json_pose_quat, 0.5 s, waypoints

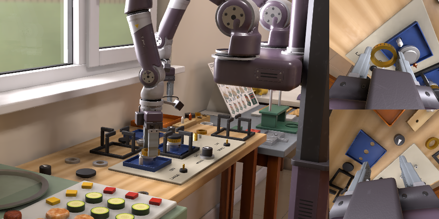R 493 -192 142, -1 0 -100, -61 -79 0, 65. L 298 227 76, -1 1 -100, 66 -75 -1, 54. Base. Camera -432 1540 514, 45 -87 -21, -88 -47 3
{"right": {"position": [0.493, -0.192, 0.142], "rotation": [0.000, -0.946, 0.325, 0.004], "gripper": 0.065}, "left": {"position": [0.298, 0.227, 0.076], "rotation": [0.004, -0.935, -0.355, 0.003], "gripper": 0.054}, "base": [0.000, 0.000, 0.000]}

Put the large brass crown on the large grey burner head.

{"right": {"position": [0.494, -0.193, 0.141]}, "left": {"position": [0.337, 0.176, 0.073], "rotation": [0.004, -0.935, -0.355, 0.004], "gripper": 0.044}}
